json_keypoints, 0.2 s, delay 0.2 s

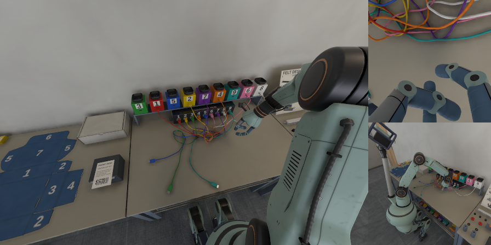R 402 -191 97, 12 40 -91, -17 -89 -42, 26, tips 0 28 102, 15 9 147, -15 9 147. Base. Camera 60 191 644, 64 -16 -75, -24 -97 0
{"arm": {"points": [388.0, -239.4, 205.9, 405.9, -170.5, 106.5, 398.2, -211.9, 87.2], "thumb": [0.0, 28.3, 102.0], "index": [15.2, 8.8, 146.6], "middle": [-15.1, 8.8, 146.8]}, "base": [0.0, 0.0, 0.000]}

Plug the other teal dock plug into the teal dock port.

{"arm": {"points": [382.0, -192.4, 203.0, 351.7, -126.4, 104.7, 370.7, -163.6, 84.8], "thumb": [0.0, 28.2, 102.1], "index": [15.4, 9.2, 146.7], "middle": [-15.4, 8.9, 146.7]}}
